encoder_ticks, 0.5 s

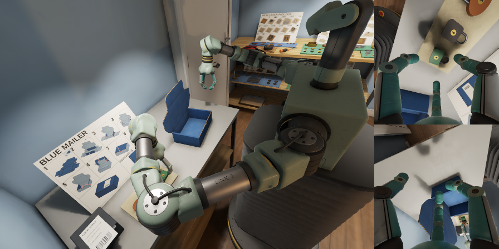R joints 82 39 -59 89 138 -134 -32, 553 -224 169, 6 18 -98, -65 76 10, 55, tips 0 -70 147, 28 12 145, 1 5 142. L joints 86 56 -81 101 128 -118 -33, 490 328 86, 0 0 -100, 47 88 0, 79, tips 0 47 147, 41 -24 146, -41 -24 147. Torso joints 336. Base. Camera 94 581 677, 48 -59 -65, -84 -53 -13
2986,2496,1376,3057,3614,521,1680,55,0,-70,147,28,12,145,1,5,142,3024,2683,1126,3201,3507,706,1669,79,0,47,147,41,-24,146,-41,-24,147,336,0,0,2048

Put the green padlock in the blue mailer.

2986,2496,1376,3057,3614,521,1680,54,0,-69,147,29,12,146,2,5,142,2925,2682,1142,3199,3399,784,1622,62,0,42,147,36,-21,146,-37,-21,147,336,0,0,2048
